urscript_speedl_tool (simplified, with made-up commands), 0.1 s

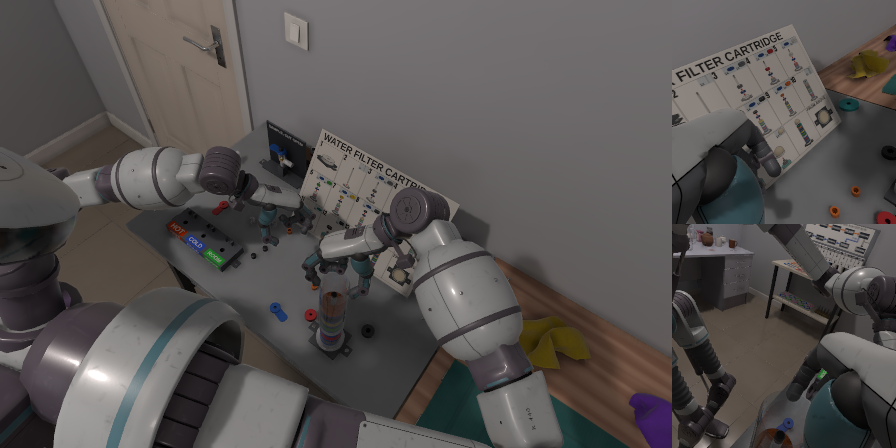R 32 778 408, -12 95 -28, -95 -2 31, 37, tips 22 18 144, 23 97 145, 9 55 79. L -78 890 610, 15 94 -30, -89 0 -45, 38, tips 23 -18 143, 23 -98 144, 9 -55 93. Base. Camera 1063, 4 81 59, 100 -4 0

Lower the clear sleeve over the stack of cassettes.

right: speedl(in_tool([-0.019, -0.002, 0.059, 0.00, 0.00, 0.00]), a=5)
right: rq_move(208)
right: set_thumb([0.000, 0.000, 0.000])
right: set_index([0.000, 0.000, 0.000])
right: set_middle([0.000, 0.000, 0.000])
left: speedl(in_tool([0.000, 0.000, 0.000, 0.00, 0.00, 0.00]), a=5)
left: rq_move(174)
left: set_thumb([0.000, 0.000, 0.000])
left: set_index([0.000, 0.000, 0.000])
left: set_middle([0.000, 0.000, 0.000])
set_base([0.000, 0.000, 0.00])
